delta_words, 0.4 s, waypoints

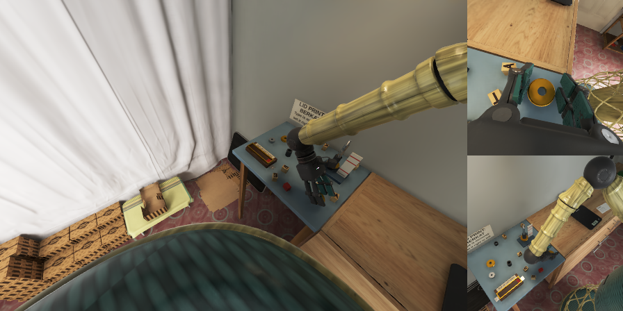R 328 527 281, 42 71 -56, -80 0 -60, 53. Camera 599, 0 74 68, 100 0 0

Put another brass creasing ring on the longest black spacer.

R right 59 up 107 away 76 tipaway 0 close 9
